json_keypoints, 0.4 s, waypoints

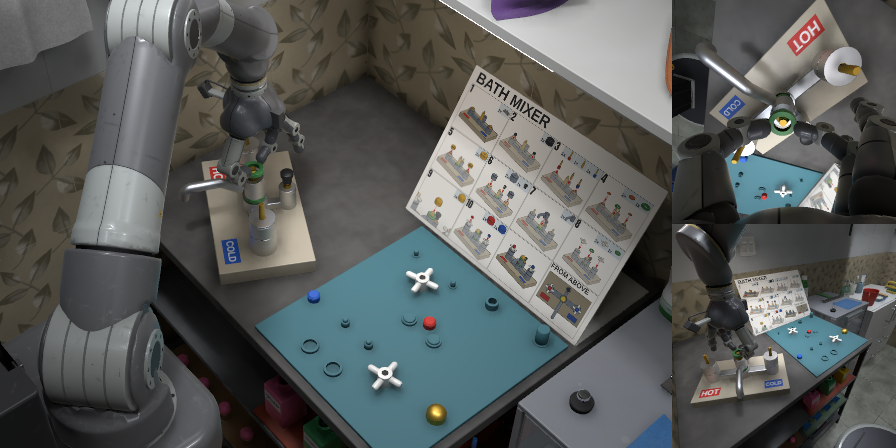R 572 398 131, 0 0 -100, 96 27 0, 27, tips 0 -28 158, 30 95 176, 0 22 160, -30 95 176. Base. Camera -219 -719 1343, 47 53 -71, 75 -66 0
{"arm": {"points": [571.8, 397.5, 251.5, 549.0, 391.5, 131.5, 594.2, 404.4, 131.4], "thumb": [0.0, -28.1, 158.1], "index": [30.3, 94.6, 176.1], "middle": [0.0, 22.2, 159.9], "ring": [-30.3, 94.8, 176.0]}, "base": [0.0, 0.0, 0.000]}

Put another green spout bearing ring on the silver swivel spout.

{"arm": {"points": [571.9, 397.6, 242.1, 556.3, 393.8, 122.1, 587.2, 402.6, 122.1], "thumb": [0.0, -24.4, 156.4], "index": [30.3, 94.4, 176.2], "middle": [0.0, 17.1, 157.8], "ring": [-30.3, 95.5, 176.0]}, "base": [0.1, 0.0, 0.000]}
